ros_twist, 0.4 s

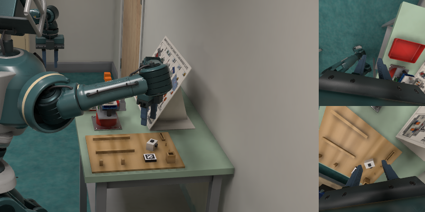R 474 -189 106, 0 1 -100, 95 32 1, 56. L 364 301 187, -1 -1 -100, 86 -50 -1, 32. Base. Camera -681 -1425 930, 64 65 -41, 74 -67 7

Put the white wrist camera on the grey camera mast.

right_twist: {linear: {x: -0.015, y: -0.069, z: -0.098}, angular: {x: 0.00, y: 0.00, z: 0.15}}
right_gripper: {position: 0.056}
left_twist: {linear: {x: 0.000, y: 0.000, z: 0.000}, angular: {x: 0.00, y: 0.00, z: 0.00}}
left_gripper: {position: 0.032}
cmd_vel: {linear: {x: 0.000, y: 0.000}, angular: {z: 0.000}}
